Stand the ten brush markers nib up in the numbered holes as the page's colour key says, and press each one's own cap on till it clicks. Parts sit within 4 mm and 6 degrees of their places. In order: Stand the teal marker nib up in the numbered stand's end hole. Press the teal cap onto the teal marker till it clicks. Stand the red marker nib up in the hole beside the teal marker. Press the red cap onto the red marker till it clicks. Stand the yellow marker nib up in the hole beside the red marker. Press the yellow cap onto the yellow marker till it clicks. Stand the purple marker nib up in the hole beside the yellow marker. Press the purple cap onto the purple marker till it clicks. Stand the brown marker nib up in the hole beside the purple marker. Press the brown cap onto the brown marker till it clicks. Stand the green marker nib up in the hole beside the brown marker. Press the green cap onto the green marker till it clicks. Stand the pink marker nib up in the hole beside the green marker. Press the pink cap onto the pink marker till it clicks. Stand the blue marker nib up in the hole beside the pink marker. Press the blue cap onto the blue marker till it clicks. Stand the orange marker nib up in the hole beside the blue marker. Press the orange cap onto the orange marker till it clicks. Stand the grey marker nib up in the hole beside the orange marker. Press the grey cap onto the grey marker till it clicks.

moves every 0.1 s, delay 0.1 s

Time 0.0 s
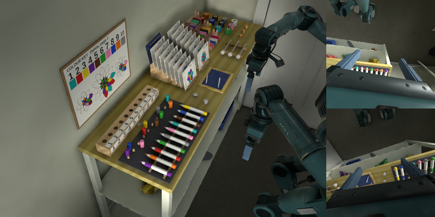C545 R592700491501600500446501416110e647652541 L572693401500600500447500415110e600647332

hold
B501501500
B502504501
B505508501
B508511501
B510515502
B512519503
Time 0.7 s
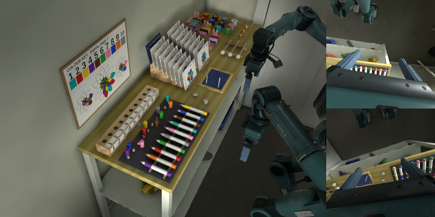C545 R589700489501600500447501415110e644652540 L569693399500600500447500415110e597647330

B514523503
B517526504
B519528504
B521531504
B522534505
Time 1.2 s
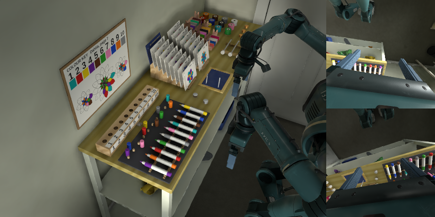C545 R576700482501600500448501415110e629652533 L556693392500600500448500414110e585647323

B523536505
B523537505
B524538505
B526540506
B527541506
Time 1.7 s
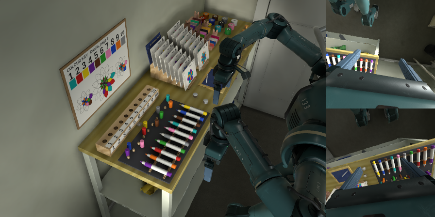C545 R555700470501600500449501414110e608652523 L537693380500600500450500414110e567647312

B526541506
B526540506
B526540506
B525538505
B524538505
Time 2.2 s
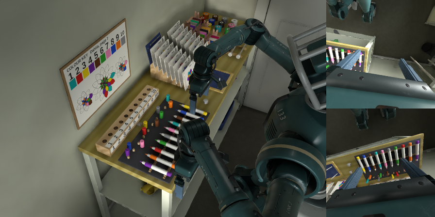C545 R531700457501600500451501413110e583652511 L515693366500600500452500412110e547647299

B523536505
B522534505
B521531504
B519529504
B516526504
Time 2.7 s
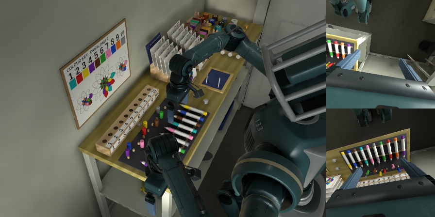C545 R511700445501600500453501412110e562652500 L496694354500600500453500412110e529647287

B514523503
B512519503
B510515502
B508511502
B506508501
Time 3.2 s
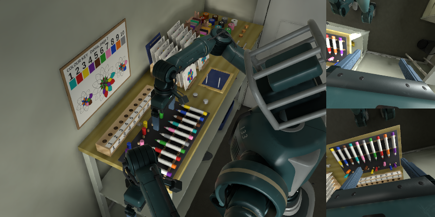C545 R498700437501600500454501411110e549652492 L485694346500600500454500411110e519647280

hold
hold
hold
R503504505500500500460
R505511511500500500460
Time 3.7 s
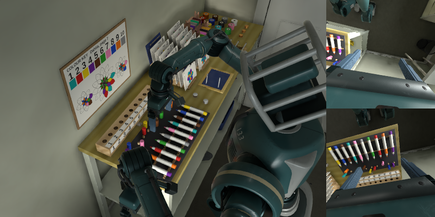C545 R496700436501600500454501411110e546652491 L483693345500600500454500411110e517647279

R511521523500500500460
R517529533500500499460
R523537541497500495460
R527541545494500490460
R531545547491500482460
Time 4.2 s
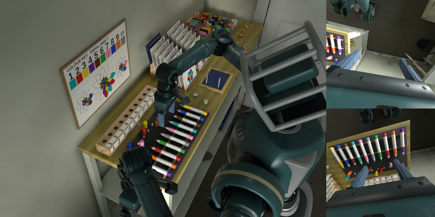C545 R503712449503600499454500411069e555659503 L483693345500600500454500411110e517647279

R533546545488500475500e522531519
R531545540486500473500e514529511
R527541534487500475500
R520532524490500482500
R512521514494500489500
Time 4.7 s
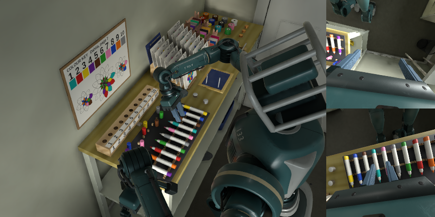C545 R519735471542588478454500411029e565675512 L483694345500600500454500411110e517647279

R506511507498500495500
hold
hold
hold
hold
hold
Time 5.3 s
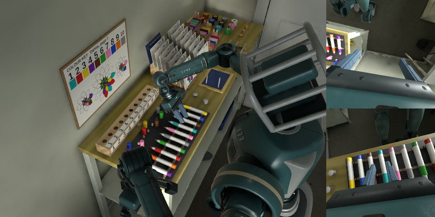C545 R523741475550582473454500411029e565680512 L483693345500600500454500411110e517647279

hold
R499500499
hold
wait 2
R499509499500499499500
R498519498
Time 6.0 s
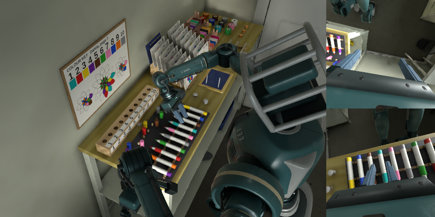C545 R522741474550582473454500411029e565680511 L483693345500600500454500411110e517647279

R498528498
R499529500500500500494
R500522500
R500512500500500501471
R500505500
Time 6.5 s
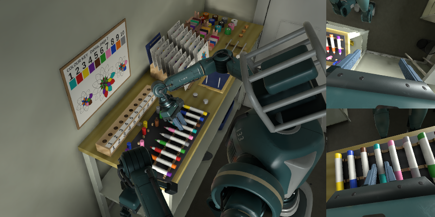C545 R522753474552582474454500411019e562686509 L483693345500600500454500411110e517647279

hold
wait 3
R500501500
R500497500502500503500
R499489500504500507500
R493475501507500514500
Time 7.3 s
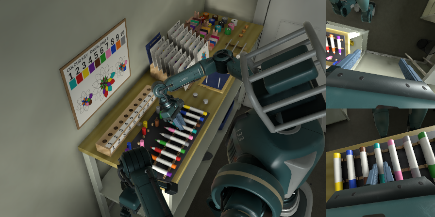C545 R522753474550583474455500411016e563686510 L483694345500600500454500411110e517647279

R484462502511500521500
R470453498514500527500e511466507
R456450493515501530500e499466499
R444458486515501531500e485471490
R436468480516500531500
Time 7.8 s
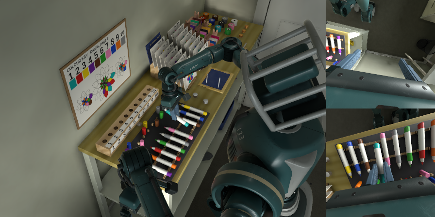C545 R510734473514599493454500411016e568672513 L483693345500600500454499411110e517646279

R431480477516500532500
R430490476516500532500
R431497476516500532500
R430499476516500532500
R431500476515500530500
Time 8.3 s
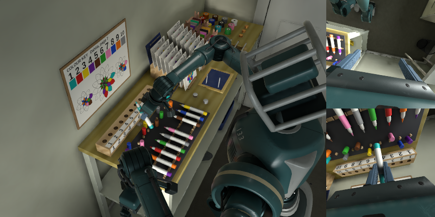C545 R475724462459589521454500411016e552665501 L483693345500600500454500411110e517647279

R432499476513500526500
R440500478510500519500
R448500482507500513500
R462501487504500507500
R477502493
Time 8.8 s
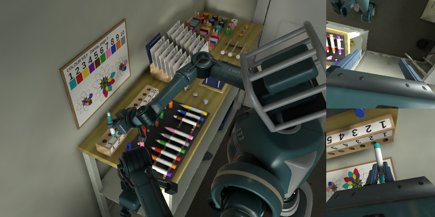C545 R442724450429560537454500411016e534671480 L483693345500600500454499411110e517647279

R490502497
hold
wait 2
R500501501
hold
hold
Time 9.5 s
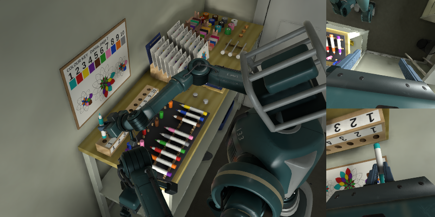C545 R436724448427558538454500411016e532673474 L483693345500600500454500411110e517647279

hold
R499506499
R499513497
R499518497
R500519498
R500523500
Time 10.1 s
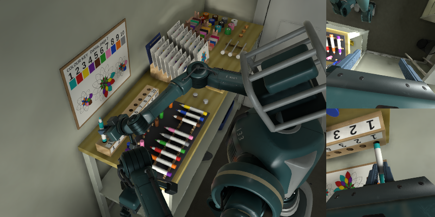C545 R436729447427558538454500411016e531676473 L483693345500600500454500411110e517647279

R500527501
R500523500
R500515500500500500512
R500507500
hold
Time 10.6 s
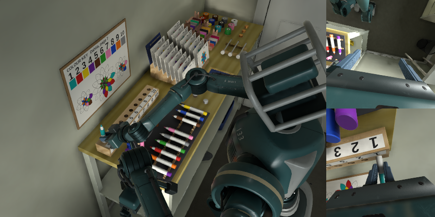C545 R436740447427557538454500411022e531682471 L483693345500600500454500411110e517647279

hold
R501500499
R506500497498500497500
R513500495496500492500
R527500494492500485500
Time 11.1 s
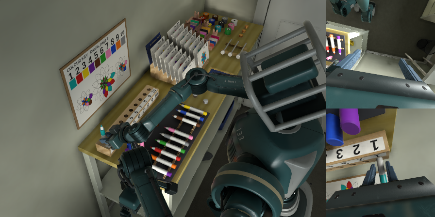C545 R437740446429560537454500411028e531682471 L483693345500600500454500411110e517647279

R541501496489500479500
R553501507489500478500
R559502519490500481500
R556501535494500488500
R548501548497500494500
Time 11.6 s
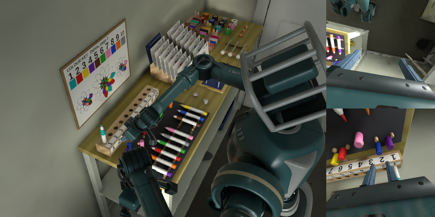C545 R461741450453585524454500411028e538676486 L483693345500600500454500411110e517647279

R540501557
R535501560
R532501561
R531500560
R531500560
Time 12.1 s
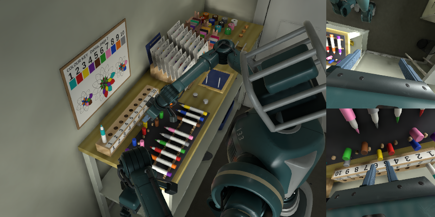C545 R481741479455586523454499411028e561674509 L483693345500600500454500411110e517647279

R531500560
R531501560
R531500560
R527500553
R523500546
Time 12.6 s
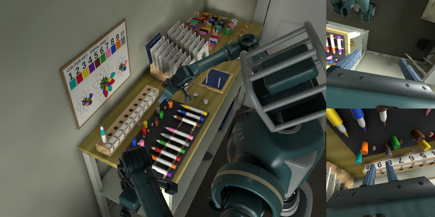C545 R497741510455587523454499411028e588674520 L483693345500600500454500411110e517647279

R517501533
R511500521
R505500510
hold
hold
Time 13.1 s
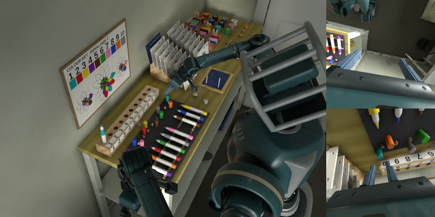C545 R504741523455587522454499411028e600674522 L483693345500600500454500411110e517647279

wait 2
R499508499
R499516498e494501499
R499522498
R499522499500500500495
R500518499
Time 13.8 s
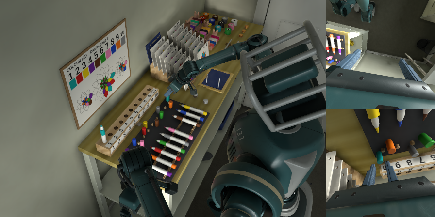C545 R503746522456587523454500411028e598675522 L483693345500600500454500411110e517647279

R500510500500500500476
R500504500
hold
hold
hold
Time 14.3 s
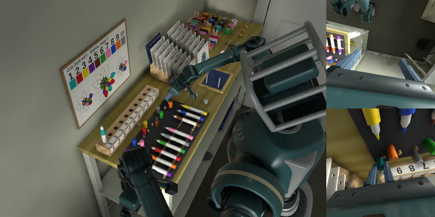C545 R503751522455587523454500411017e597677522 L483693345500600500454500411110e517647279

hold
R500502500
R500499500
R499495500
R495487498
R490479493
R481474483
R472472473
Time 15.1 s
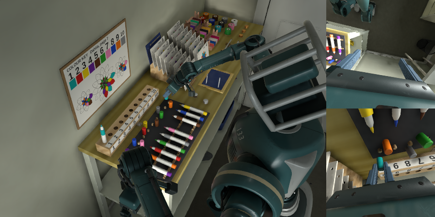C545 R501745520456587523454500411017e596675522 L483693345500600500454500411110e517647279

R465474463
R462477457
R461480454e452487484
R460481453e451488480
R460482453
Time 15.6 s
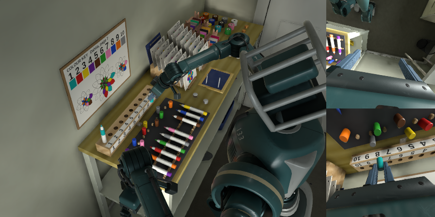C545 R482733500456587523454500411017e577670517 L483693345500600500454500411110e517647279

R461483454
R461483454
R460482453
R460483454
R460483454
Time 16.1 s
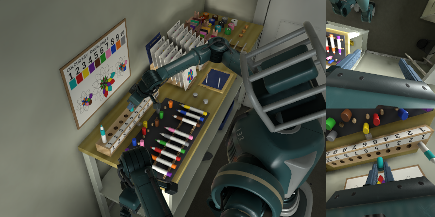C545 R461724476456587523454500411017e552666502 L483693345500600500454500411110e517647279

R460483454
R462482455
R464484458
R469487464
R478491475
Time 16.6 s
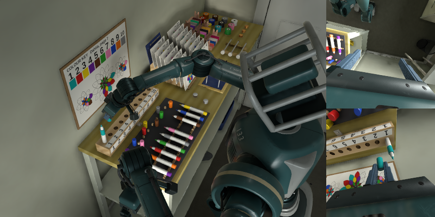C545 R441715453456587523454500411017e534665477 L483693345500600500454500411110e517647279

R487494485
R494497494
hold
R499500500
hold
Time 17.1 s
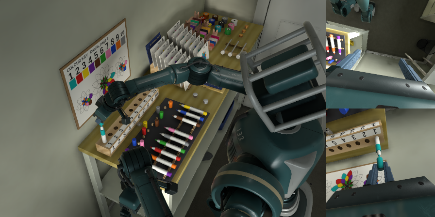C545 R436713447456587523454500411017e529665465 L483693345500600500454500411110e517647279

R500500500
hold
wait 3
R499504501
R499508502
R499514501
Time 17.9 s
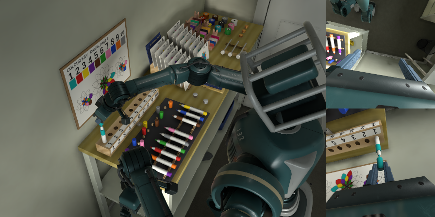C545 R436714447456587523454500411017e529665465 L483693345500600500454500411110e517647279

R499516501
R500516500
R500513500
R500511500
R500510500
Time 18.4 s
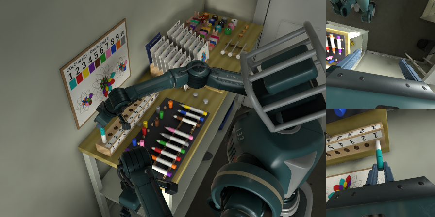C545 R436721448455586523454500411017e529669465 L483693345500600500454500411110e517647279

R500513500
R500515501
hold
R500515501
hold
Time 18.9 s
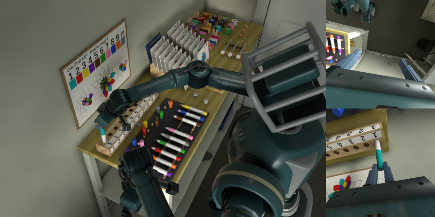C545 R436721447454585523454499411017e529670465 L484693345499600500454500411110e517647279

hold
R501509500
R501503500499500497511
R500502501
hold
hold
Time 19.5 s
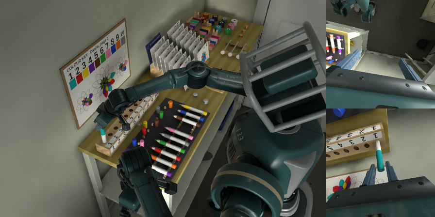C545 R435722448456587523454500411028e529670465 L483694345500600500454500411110e517647279

R501499499
R506502497499500497500
R513505494497500494500
R526511491493500488500
R539516489490500482500
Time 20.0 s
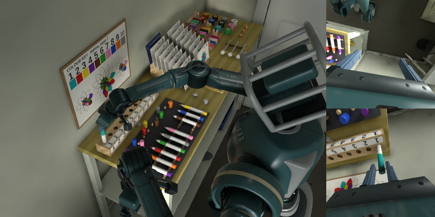C545 R439723446461590520454500411028e529670465 L483693345500600500454500411110e517647279

R552520489488500476500
R560522490487500473500
R565523491486500472500
R566523492485500472500
R567523492485500471500
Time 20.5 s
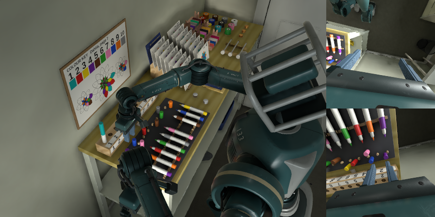C545 R468734440503600498454500411028e532674475 L483693345500600500454500411110e517647279

R565523492485500471500
R559520493487500474500
R552517494489500477500
R537512496492500484500
R523508498495500490500
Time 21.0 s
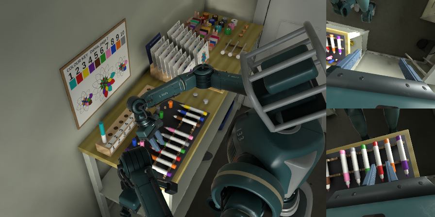C545 R498744437545586476454500411028e538687485 L483693345500600500454500411110e517647279

R511504499497500495500
hold
hold
R500500500
hold
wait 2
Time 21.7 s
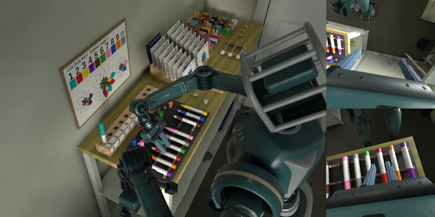C545 R503745436551582473454500411028e540691487 L483693345500600500454500411110e517647279

R500507499
R500513499500499500500
R500519499
R500519500500499500495
R500515500
R500508500500500500477
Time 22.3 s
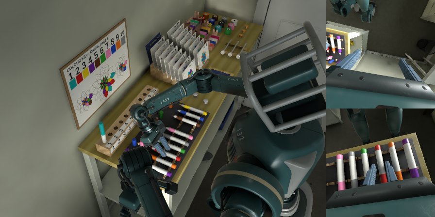C545 R503752436551582474455500411023e540694485 L483693345500600500454500411110e517647279

R500504499
hold
R500503500
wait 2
R500502500
R500499500502500503500
R498493500504500508500
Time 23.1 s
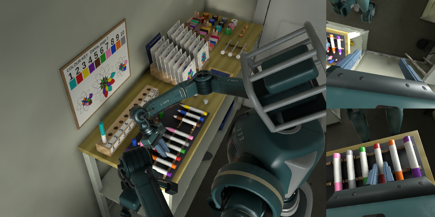C545 R503753436551582474455500411016e540695485 L483693345500600500454500411110e517647279

R491483502508501515500
R481472505511501521500
R468465509513500527500e502462511
R457462513515500530500
R448461516516500532500
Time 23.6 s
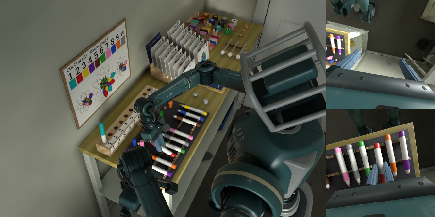C545 R495744438525596487454500411016e541684490 L483693345500600500454500411110e517647279

R445465518516500532500
R444473519516500532500
R444481519517501532500
R444490519517501532500
R445496519516500532500
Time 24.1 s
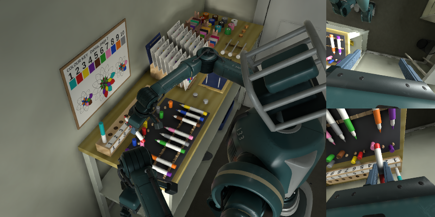C545 R467728448468593517454500411016e540670489 L483693345500600500454500411110e517647279

R449500518515500530500
R456502516513500526500
R469502510509500518500
R481502507506500511500
R492502504503501506500
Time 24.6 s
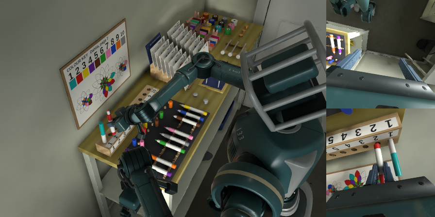C545 R443727456430562536454500411016e536673483 L483693345500600500454500411110e517647279

R498502502
R500501500500500500500
hold
hold
hold
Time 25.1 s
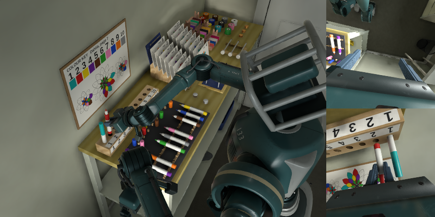C545 R441727457427557538454500411016e536674482 L483693345500600500454500411110e517647279

hold
hold
R501501500
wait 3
R500503500
R501507499
R501510499
